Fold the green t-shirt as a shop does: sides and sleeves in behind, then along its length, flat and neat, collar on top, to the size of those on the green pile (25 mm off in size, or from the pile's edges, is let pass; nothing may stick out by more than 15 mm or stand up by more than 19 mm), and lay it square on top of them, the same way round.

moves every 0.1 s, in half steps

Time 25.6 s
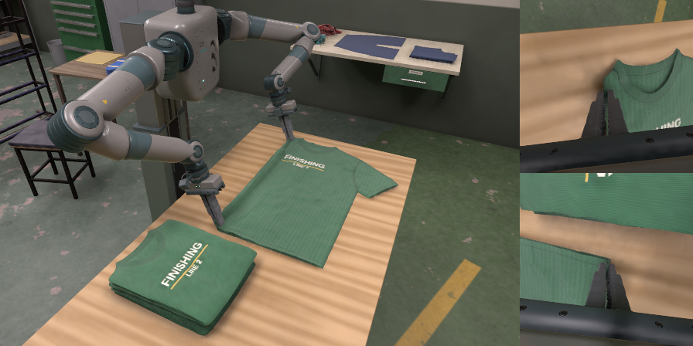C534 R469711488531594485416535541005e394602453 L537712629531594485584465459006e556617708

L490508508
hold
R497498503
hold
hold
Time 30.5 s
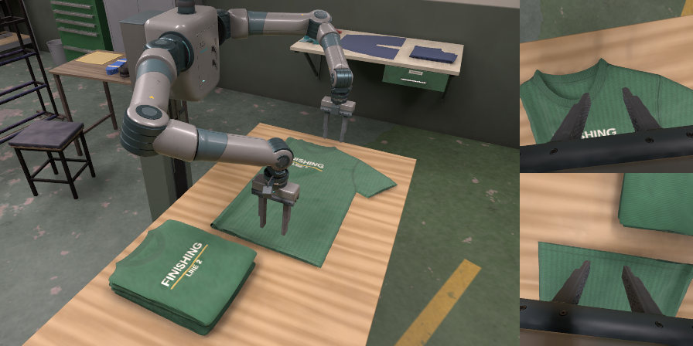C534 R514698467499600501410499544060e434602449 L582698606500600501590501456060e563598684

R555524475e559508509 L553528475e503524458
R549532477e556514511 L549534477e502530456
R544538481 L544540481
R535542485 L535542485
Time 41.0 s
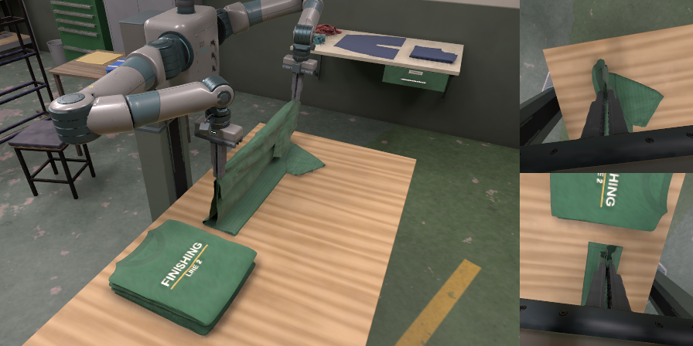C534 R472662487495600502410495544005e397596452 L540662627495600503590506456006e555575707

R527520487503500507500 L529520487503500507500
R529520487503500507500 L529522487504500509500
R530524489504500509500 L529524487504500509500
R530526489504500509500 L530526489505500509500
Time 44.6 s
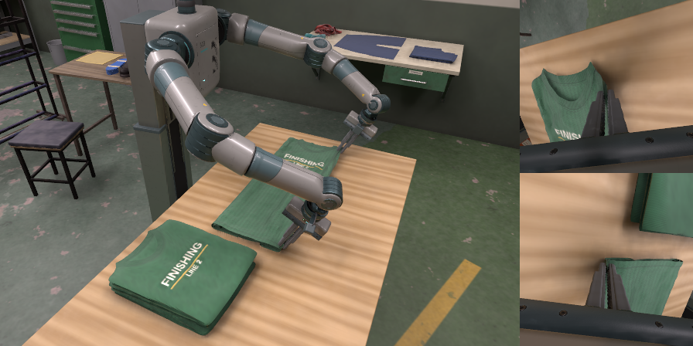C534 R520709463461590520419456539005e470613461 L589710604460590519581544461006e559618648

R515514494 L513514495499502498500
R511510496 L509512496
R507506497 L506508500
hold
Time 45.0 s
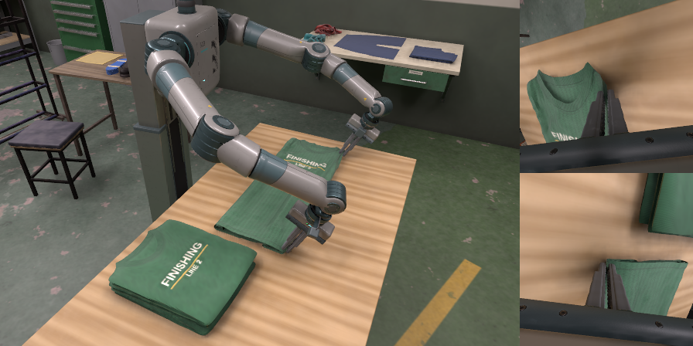C534 R523712462461590519419456540005e473614463 L591712602460590519581544461006e558621643

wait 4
L497496503
hold
hold
R502494499498500494515 L501494502498500494514
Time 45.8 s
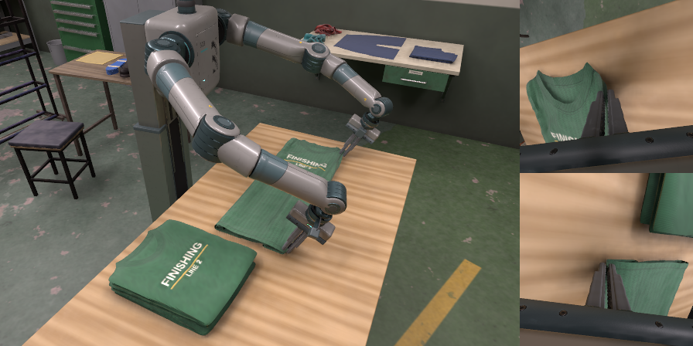C534 R523712462461590519419457540005e473615463 L591712602461590519581544460006e557621643

R507490497494500490525 L506490500496500489524
R512488493492500484500 L512488498492500484500
R518488495490500480506 L513490495490500480505
R519490493490500478500 L517494494488500479500
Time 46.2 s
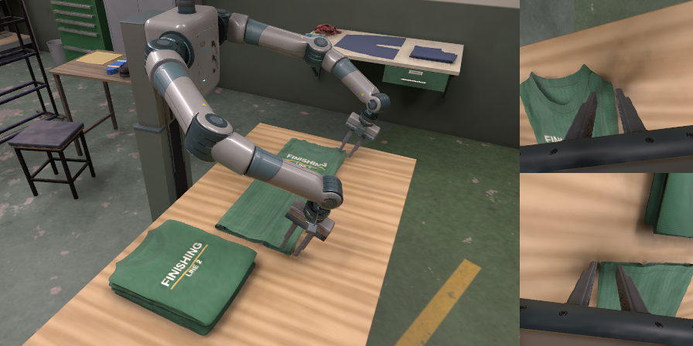C534 R526711460470594515415466541036e469612461 L594711602470594515585534459035e560616649

R521492492489500476504 L518494491487498477505
R522494491488500475500 L522494490486498475500
R522494491488500475504 L522494490486500475503
R522492490488500475500 L524490491488500475500e508474531
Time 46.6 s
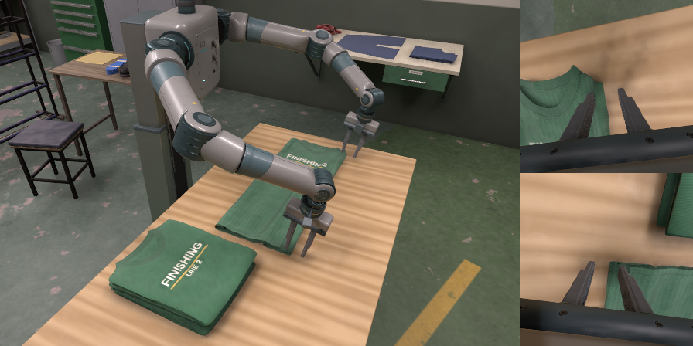C534 R530710458484598508412482543044e463610457 L598710599484598508589518457043e562612658

R522486490489500476506 L521488492489500476507e507474525
R518478491490500478500 L519480493490500478500
R515468494490500480506 L513470495488500481506
R504456500492500484500e474474488 L504456500492500486500
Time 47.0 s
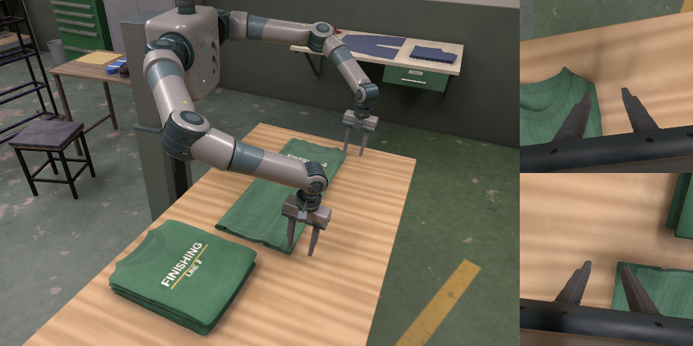C534 R533707457497600501410496544056e456608455 L601707598497600502590504456056e564606664

R498444505494500490504 L495444504494500490504
R486434509 L486434508
R479430512 L478432510
R473436514 L475436514
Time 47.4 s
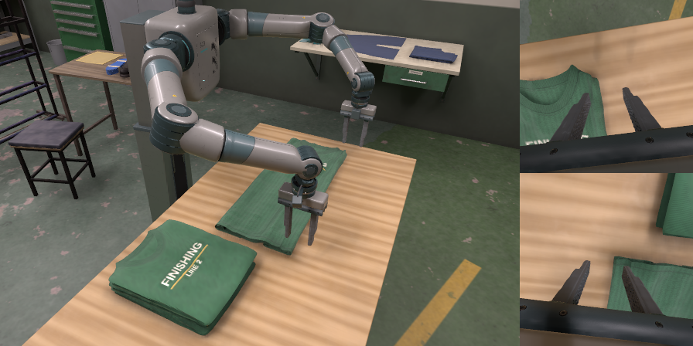C534 R531696458500600499410500544060e450602453 L599696599501600500590499456060e564598670

R473446514 L473448514
R480466510 L481466512
hold
hold
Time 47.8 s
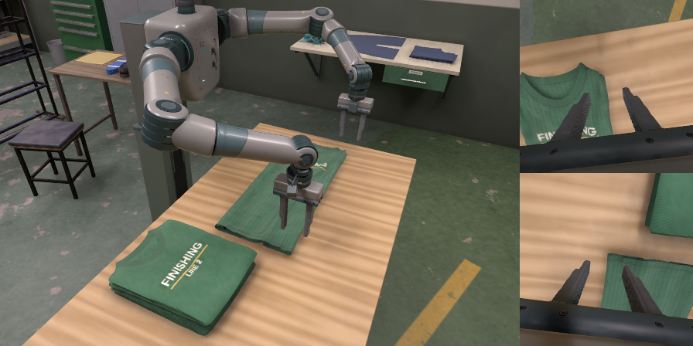C534 R528691459500600500410500544060e446600451 L596691600500600500590500456060e564593674

hold
hold
hold
R495498519500506500500 L491500493500492500500
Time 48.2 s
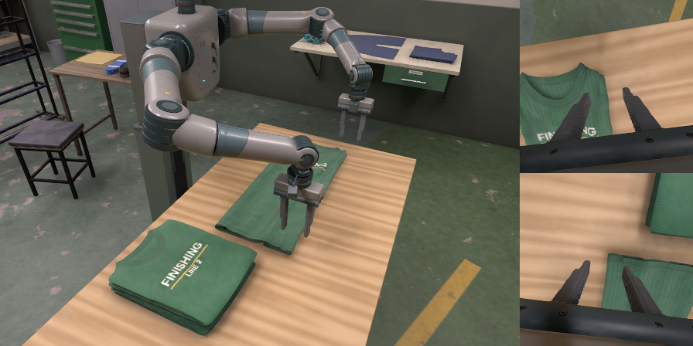C534 R528691459500600500410500544060e446600451 L596691600500600500590500456060e564593674

R494500534500514500500 L485502482500486500500
R491504549500520500500 L477504473500480500500
R489504556500524500500 L474504467500476500500
R488506563499528498500 L471504464500472500500
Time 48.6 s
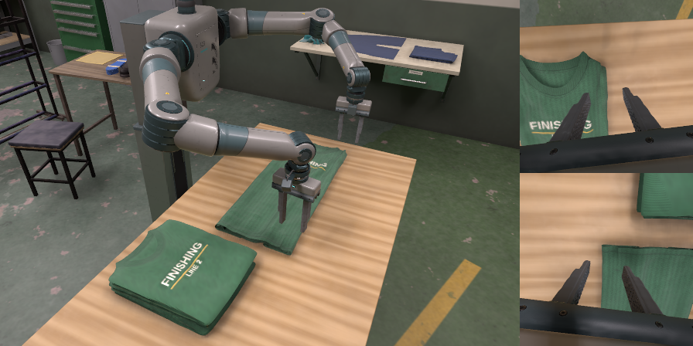C534 R527692467500600500416500554060e446600451 L593692595500600500595500468060e564594670

R487504567499530498500 L470506460500470500500
R487506573502532499500 L466506457500468500500
R487506578502534499503e521500505 L466506455500466500503
R487506582502536499500e524502506 L464506452498464501500e497502452
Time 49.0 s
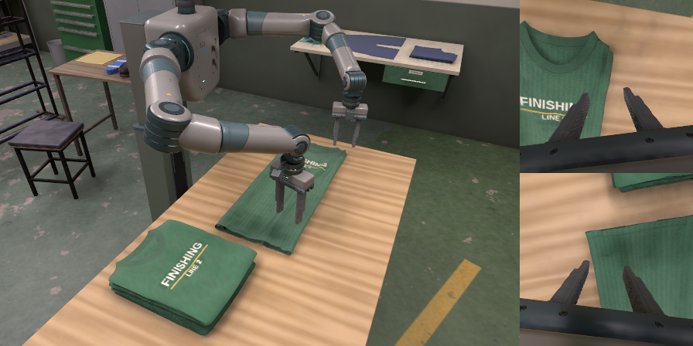C534 R525693479500600500428500570063e447601452 L587693587500600501599500487063e564594664

R485506583500538500500 L462508450497462499500
R482506588500540500500 L460506447499460498500
R481508591501542502500 L458508446500460500500
R482508593500542500500 L457508444500458500500
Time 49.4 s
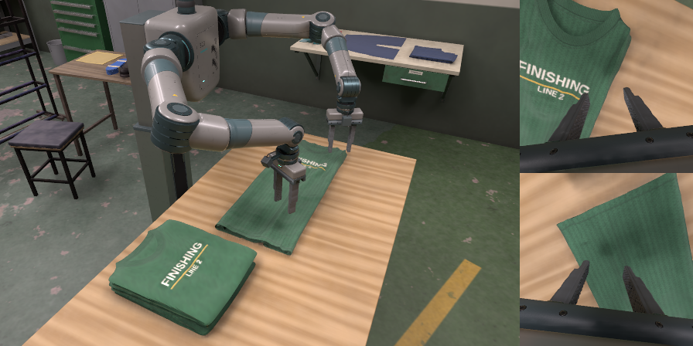C534 R522695494500600499447501585063e451602453 L581695577500600500599500511063e563594655

R482508593502542499500 L459510443500458500500
R483510596502542499500 L459510443500458500500
R483508596502544499503e550516519 L456508442498458501503
R483510596500544500500e555512520 L456508442498458501500
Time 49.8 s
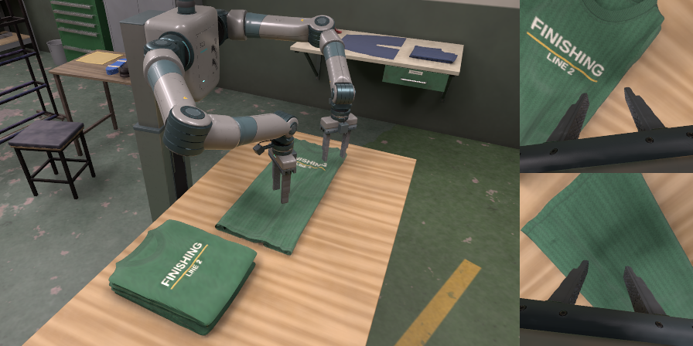C534 R519697510500600500471500596066e458605455 L574697567500600500593500536066e561595646

R483508594500542500500 L456508442499458498500
R482508593501542502500 L457510444499458498500
R482508593501542502500 L457508444500458500500
R483508590500542500500 L458508446500460500500
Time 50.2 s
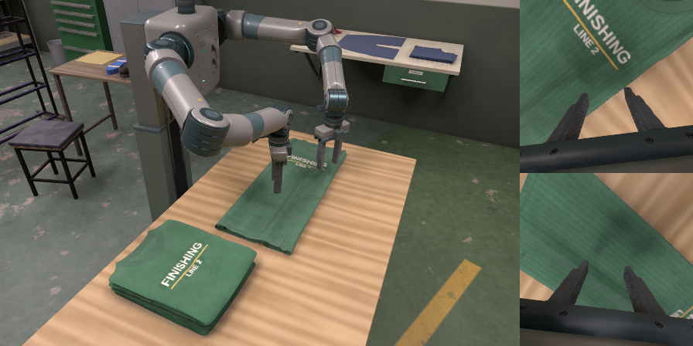C534 R516698526500600500496500600066e467608459 L566699556500600500581500559066e558597636

R483508590500540500503 L460508447500460500500
R485508585502538499500 L464508450499462498500
R484508581502536499500e556526539 L464506452497464499503
R486508576500534500500 L465506453498466501500
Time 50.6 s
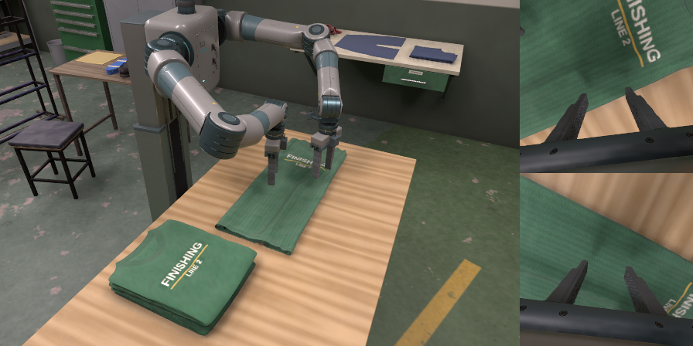C534 R514700540500600500519500598069e477613465 L560700547500600500565500576069e555599626

R486506574500532500500 L466506457498468501500
R488506569500530500500 L470506460500470500500
R488504563500528500500 L471504464499472498500
R489504556500526500500 L474504467499476498500
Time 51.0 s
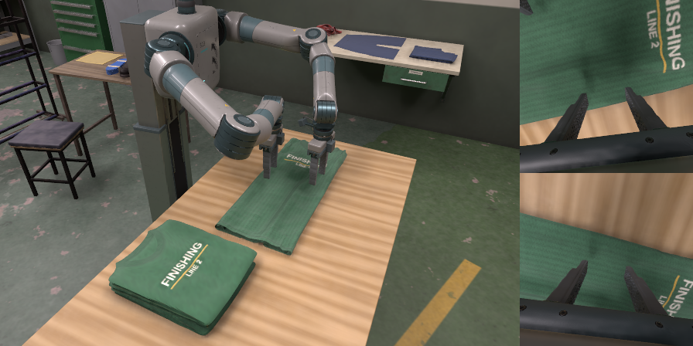C534 R512701552500600499536501593069e486618472 L555702540500600500551500586069e551600619

R491504549502522499500 L477502473500478500500
R493502533500514500500 L485500482500486500500
hold
R498498507500502500500
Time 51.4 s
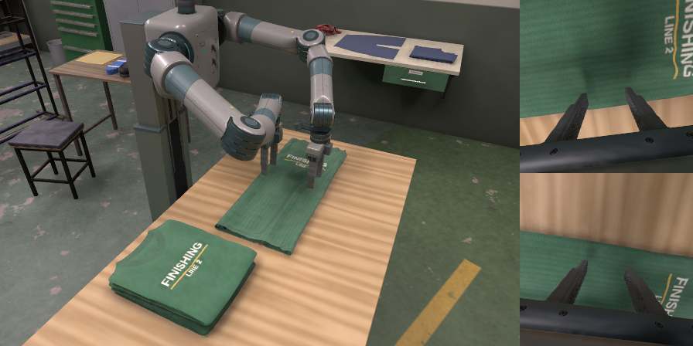C534 R511702557500600500544500590069e490621476 L553702537500600500544500590069e549601615

L499498503
hold
R499500503 L499500503
R499506503 L499506503
R499514503 L499514503
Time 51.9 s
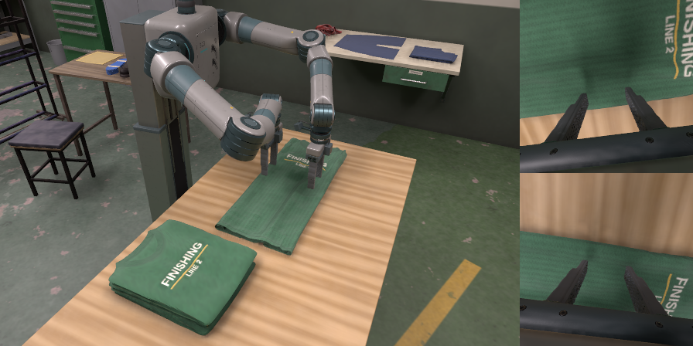C534 R511703557500600500544500590069e490622476 L553703537500600500544500590069e548602615

R498522501 L499522503
R498528501 L499528503
R498532501e497516503 L499530503
R499534503e499514503 L499532503
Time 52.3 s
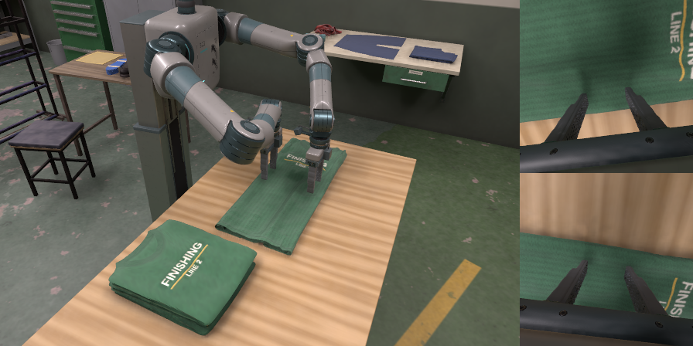C534 R511708556500600500544500590069e489625477 L553708537500600500544500590069e548605614

R499532503 L499532503
R499532503 L499532503
R499528503 L497528503
R499522503 L499522503
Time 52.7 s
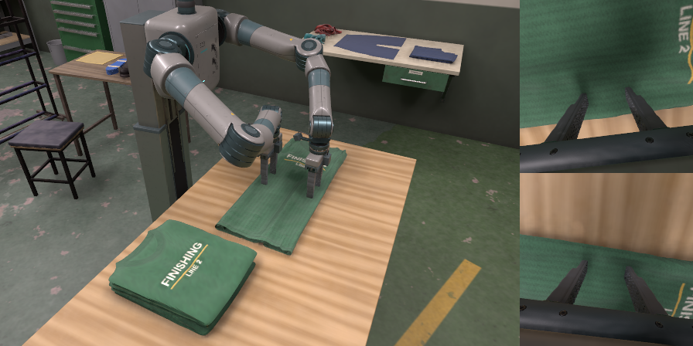C534 R511714557500600500544500590069e489628477 L553713537500600500544500590069e547609614

R499512503 L499514503
hold
hold
hold
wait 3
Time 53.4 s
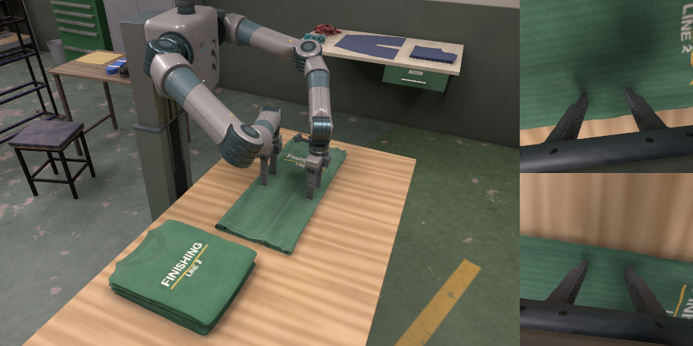C534 R511714557500600500544500590069e488628478 L553714537500600500544500590069e547610613

R500502504500500500494 L500502504500500500494
R502502506500500500490 L500502506500500500490
R504502509 L502502510
R504502509500500500492 L502502512500500500490
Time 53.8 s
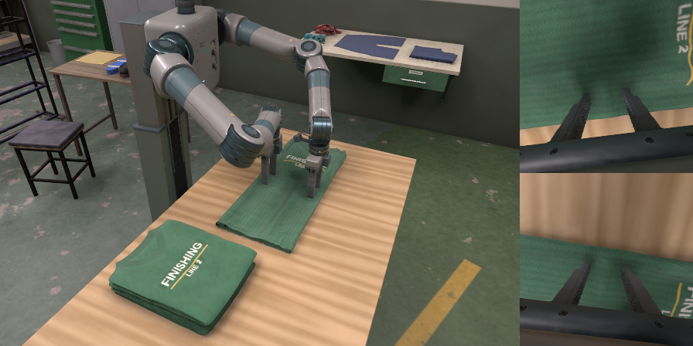C534 R511714557500600500544500590052e489629478 L553714537500600500544500590050e547610614

R504502509 L503502514
R502502510500500500494 L502502512500500500496
R502502510 L504502511
R502502512500500500494 L504502511500500500493
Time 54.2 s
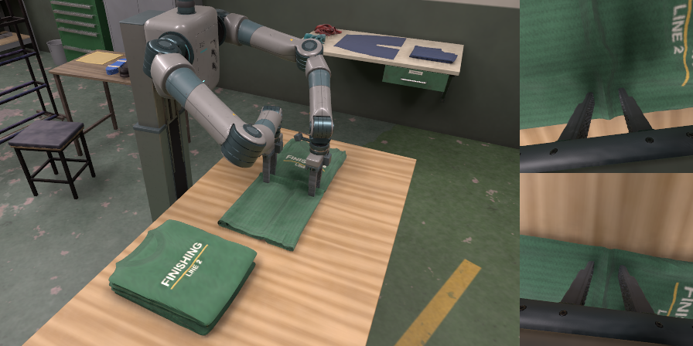C534 R512714559500600500543500590040e490629479 L554714538500600500544500590039e548610615

R504502511 L503502514
R504502511500500500494 L502502512500500500495
R504502509 L502502512
R504502509500500500494 L502502512500500500493
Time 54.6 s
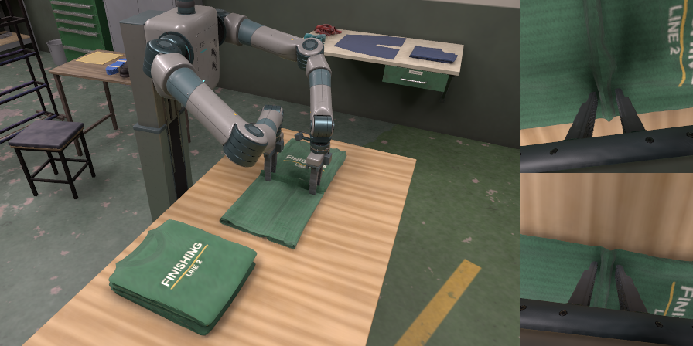C534 R513714560500600500543500590028e491629480 L554714540500600500544500590028e549610616

R502502510 L505502513
R502502510500500500493 L505502513500500500494
R502502512 L505502513e501498504
R502502512500500500495 L502502512500500500494
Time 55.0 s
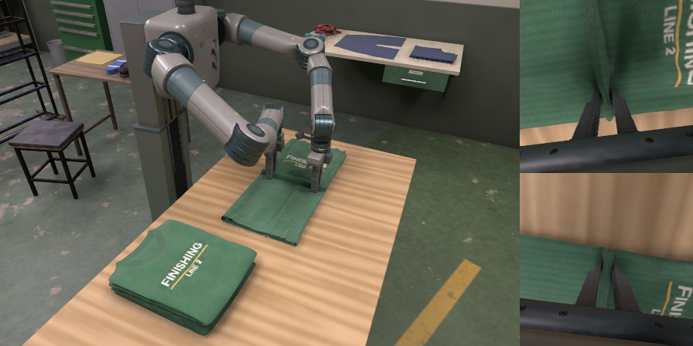C534 R513714561500600500543500590017e492630482 L555714541500600500544500590016e549609618

R502502512 L502502512
R502502510500500500492 L502502512502500499492
R502502510500500500492 L502502512502500499492
R504502509500500500495 L502502512500500500495
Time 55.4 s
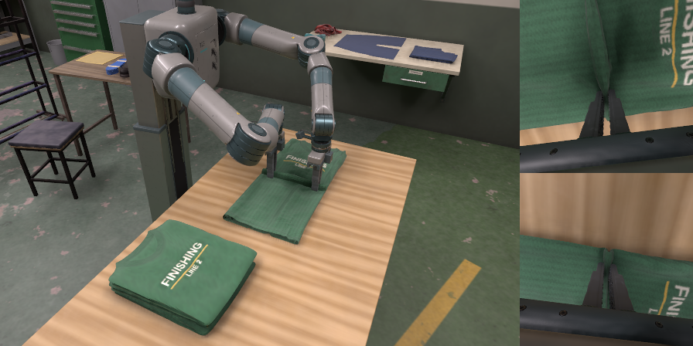C534 R514714563500600500543501590008e493630483 L556714542500600500544500590008e550608618

R503502507500500500495 L502502510500500500495
hold
R500502504
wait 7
R500494506 L503492507
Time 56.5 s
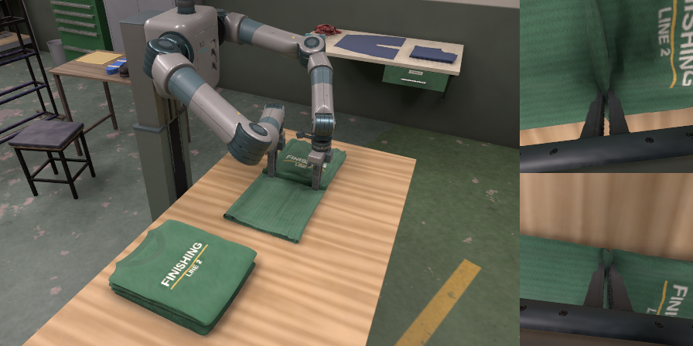C534 R514714563500600499543501590008e494630484 L556714543500600500544500590008e550608619

R502484510 L505482513
R505474518 L509472518
R507466523 L510466522
R509462529 L511462528
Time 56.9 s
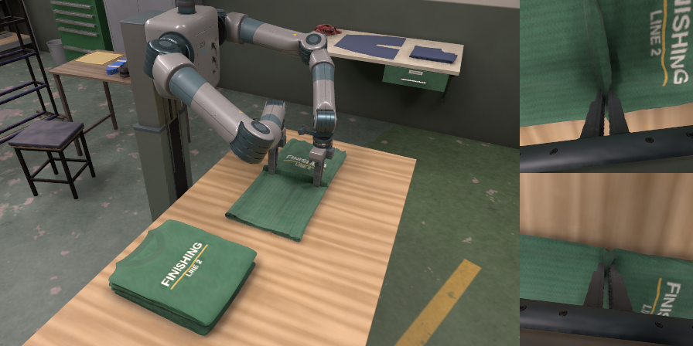C534 R515711565500600500543500590008e496629485 L557711545500600500544500590008e552605622

R513460534e530480523 L512460532
R514460537e534478528 L517460538
R518460542e536480533 L518460542
R521458548e540476538 L523458549
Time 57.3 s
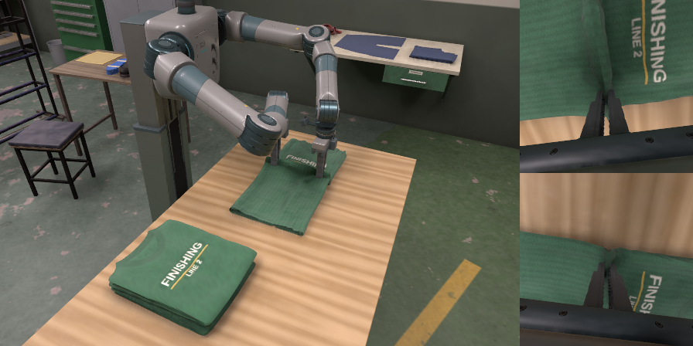C534 R518704571500600500543500590008e501625490 L560704551500600500544500590008e555599628

R523458553 L522458552
R523458555 L523456555
R524456557 L524456557
R524454557 L526454556
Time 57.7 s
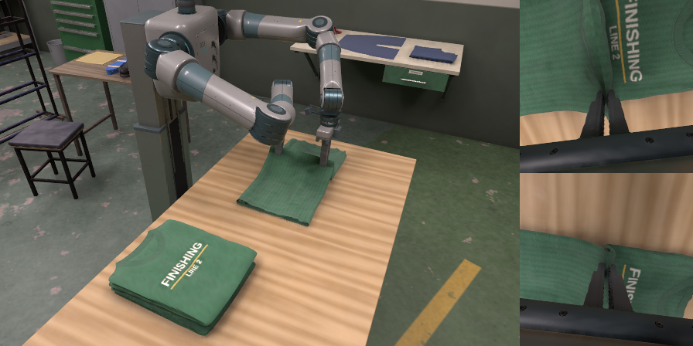C534 R522697580500600499543501590008e509622498 L564697560500600500544500590008e559593637

R525452555 L525452555
R523452553 L525452553
R524452551 L522452552
R522454552 L521452550
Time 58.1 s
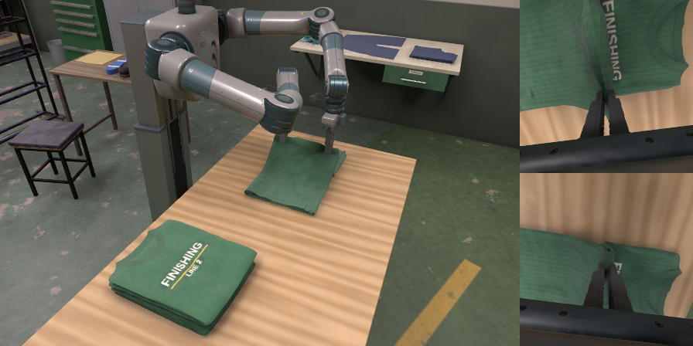C534 R526689589500600499543501590008e515617506 L569689569500600500544500590008e561587647

R521454550 L521452550
R519456549 L521454548
R519456544 L520458546
R518458542 L518460542
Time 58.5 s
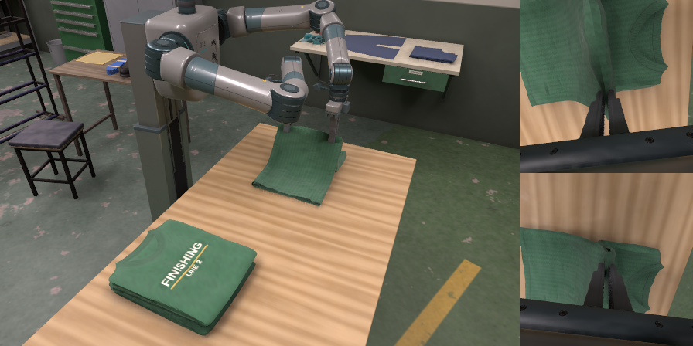C534 R531681598500600499543501590008e520613514 L573681577500600500544500590008e562582656

R517462538 L517462538e500476534
R515466535 L515464535
R515468533 L512468532
R511472528 L511472528
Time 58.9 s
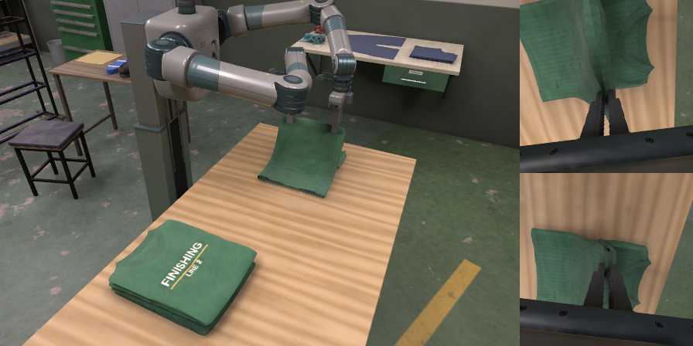C534 R534675604500600499543501590008e523609521 L576675584500600500544500590008e562577662

R509476522 L509476522
R503484514 L504484516
R500492506
hold
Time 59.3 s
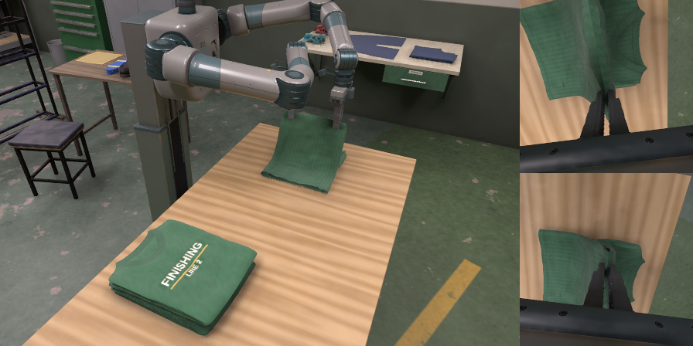C534 R535673607500600499543501590008e524607524 L578673587500600500544500590008e562576666

hold
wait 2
L499498496
R497500497
hold
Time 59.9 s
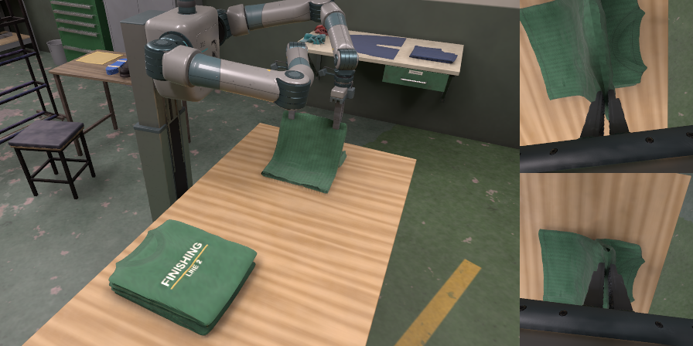C534 R535673607500600499543501590008e524607524 L578672587500600500544500590008e562576665

L497498497
hold
hold
L498498501
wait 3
R500492506 L500494506
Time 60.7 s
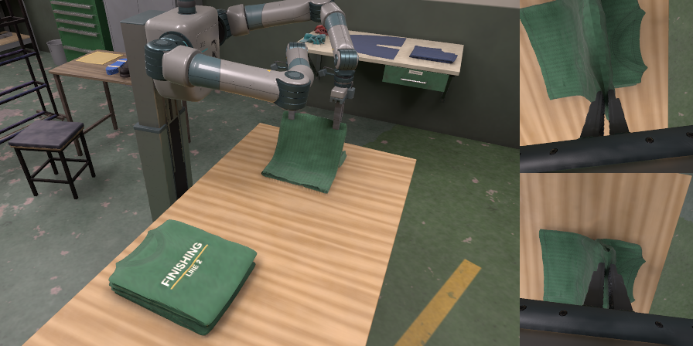C534 R535673607500600500543501590008e524608524 L578673587500600500544500590008e562576665

R502488512 L502488512
R505484519 L506482517
R506482521 L508480521
R509480522 L509480522
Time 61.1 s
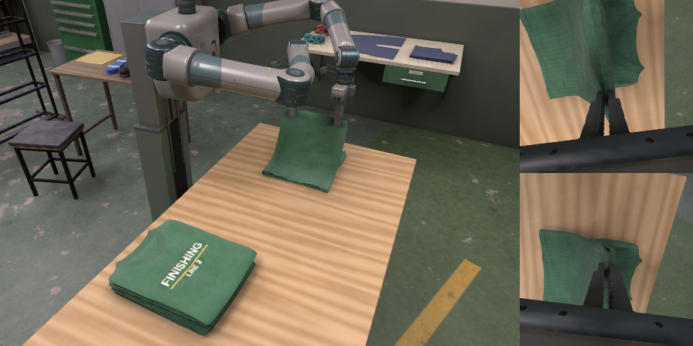C534 R536671610500600499543501590008e525606526 L579671589500600500544500590008e562575668

R509478522 L509478522
R509476524 L509476524
R509474524 L509474524
R510470526 L510472526
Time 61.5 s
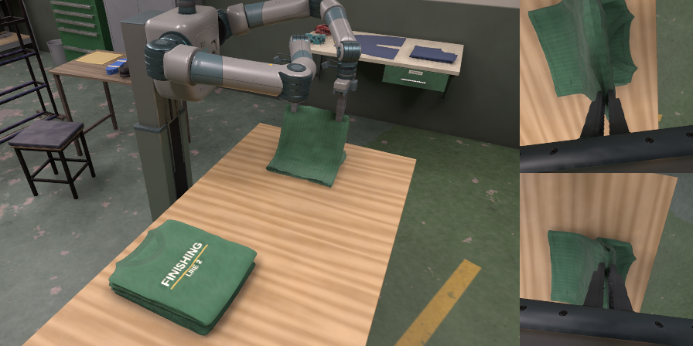C534 R538667614500600499543501590008e526604531 L581667593500600500544500590008e561573672

R511470528 L511468528
R513468527 L511466528
R511466528 L511466528
R511464528 L511464528
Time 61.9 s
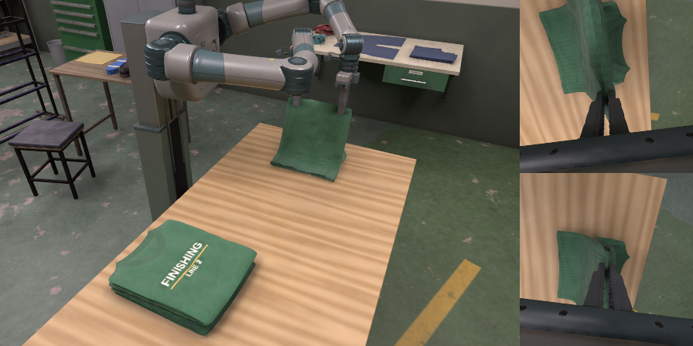C534 R540663618500600499543501590008e528600536 L583662598500600500544500590008e561570677

R511462528 L513462527
R513462529 L513460529
R511458530 L513458529
R512456532 L512456532
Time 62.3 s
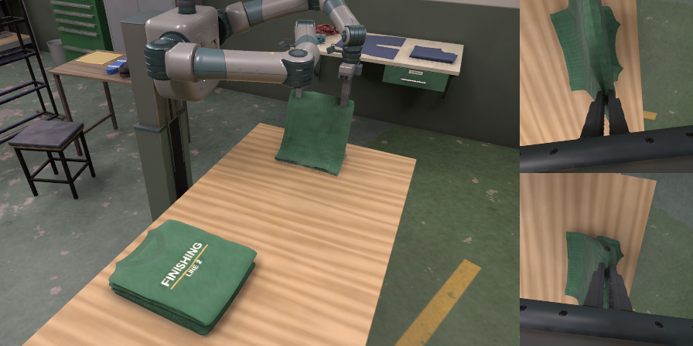C534 R543656624499600499543501590008e529596542 L586655603500600500544500590008e559568682

R512454532 L513454534500498500500
R511452530501498497500 L515452535e490476523
R513450529 L515450533500496500500e489476521
R509446524502496499500 L513446529
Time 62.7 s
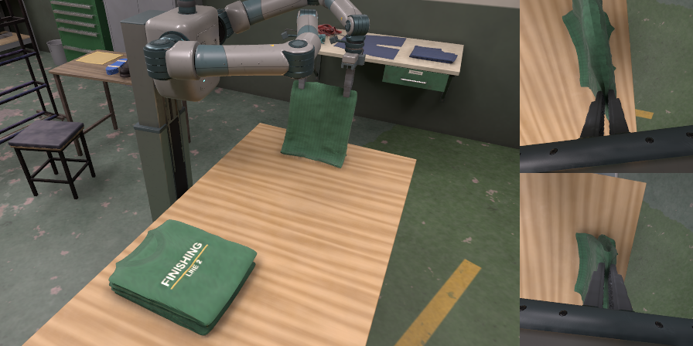C534 R546648630500600500543500590008e529591547 L589647610500600499543501590008e557563687

R507446519500494500500e499462524 L509444524502494499500
R501442508500492500500e495446510 L505442518502494499500
R495440498502490499500e492436497 L501440513502490499500
R488436490504488499500e491438486 L497438510504486499500
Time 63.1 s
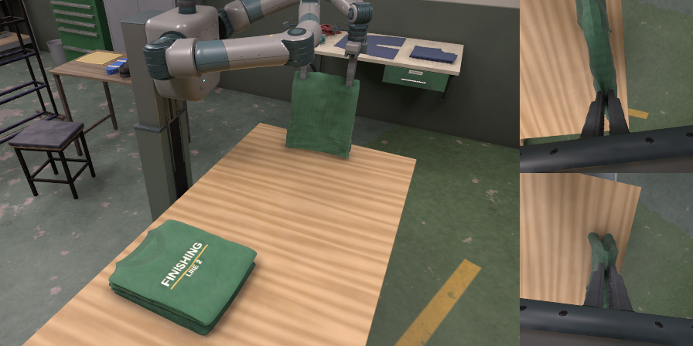C534 R547638632500600500539500592008e528582550 L590638614500600500539500592008e555559690

R482434481504484499500e491456476 L493434509504482499500
R478436476506478498500e492472469 L489436511506478498500
R477440473506474500500e492480462 L488438513507476497500
R474448471506472500500 L486448514508474499500
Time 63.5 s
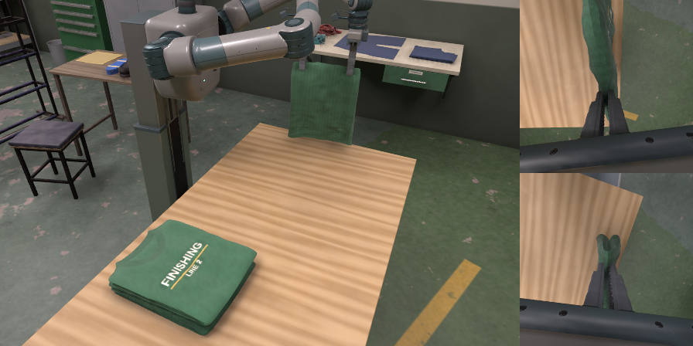C534 R545629629501600503530497595008e527575545 L590629615501600502530498595008e553552690

R473458470506472500500 L483456513508472499500
R470466467506472500500 L478466510506470500500
R466470462506470500500 L472470511508470499500
R459472456506468500500 L464474507508468499500
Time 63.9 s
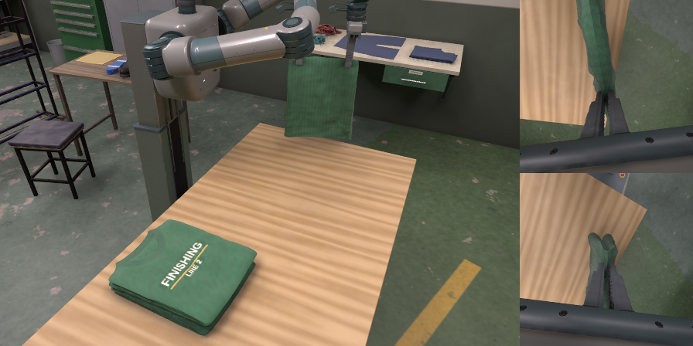C534 R540621623501600507511493599008e525573537 L586621618500600507511493599008e550547690

R455474451506466500500 L459474505508466499500
R453476445506466500500e479490429 L454476503508466499500
R451478444507464502500e475486424 L448476503509464501500
R450480442507464502500e474490426 L445480502507464502500
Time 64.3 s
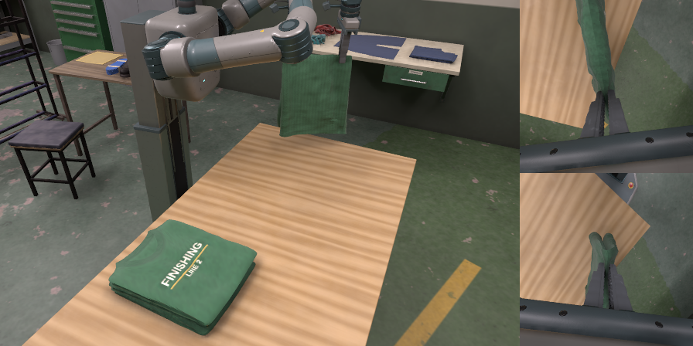C534 R532617614499599511491489599008e522572526 L579617619499599512491488599008e547542689

R450482442508464503500e478510431 L441482501507464502500
R453484443508464503500 L441484501507464502500
R453486445508464503500 L438486500507464502500
R456488446505466502500 L437488498508464503500
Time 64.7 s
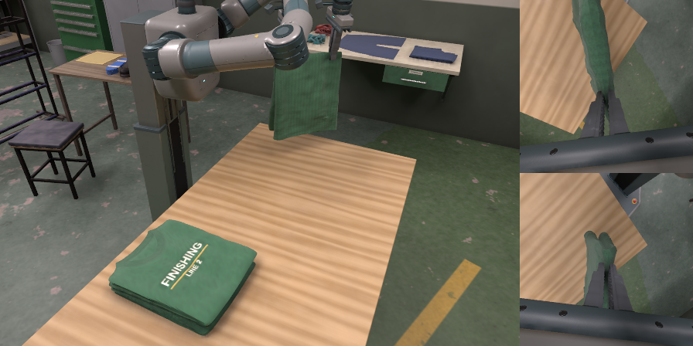C534 R525614605495599516470483594008e518574514 L570614619495599515470484594008e545538689

R457490448505466502500 L435490499508466503500
R460492451503468503500 L438490500506468504500
R461492455503468503500e478510455 L438492500505470502500
R465494458503470503500e473496452 L441492501503470503500
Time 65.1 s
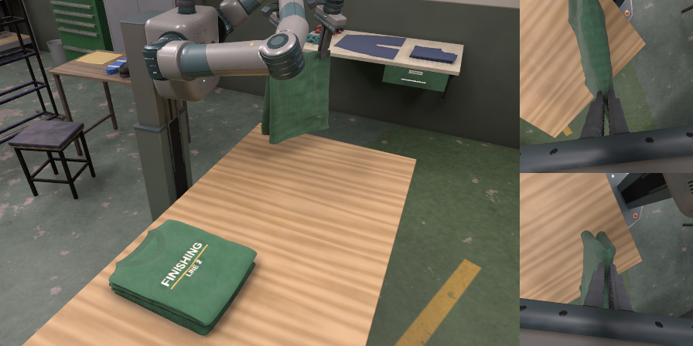C534 R518613596490598517452480586008e515577506 L559613619490598518452480586007e542534688

R465494460503470503500e474498454 L440492500503470503500
R463494460503472503500e479508461 L437492498503472503500
R466494462503472503500e483516466 L439494498503472503500
R467494464503472503500e484516470 L439494498503472503500
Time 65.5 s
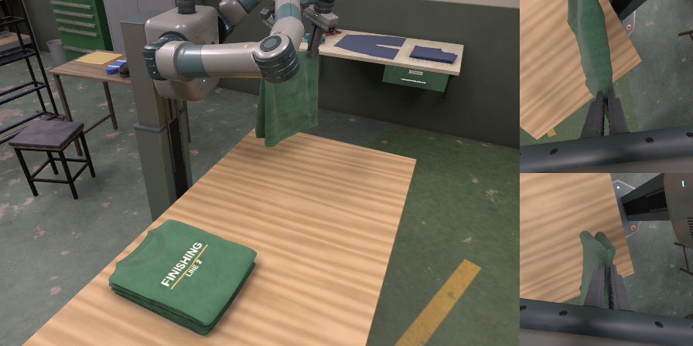C534 R512612589486597518439478576008e511576499 L549612619486597518439478576007e539530688

R467494464504472505500e479506467 L439494498504472505500
R467494465502474506500e474490467 L439494498503474503500
R468494467501474504500e477494468 L438496496503474503500
R469496469501476504500e482502475 L438494496503476503500
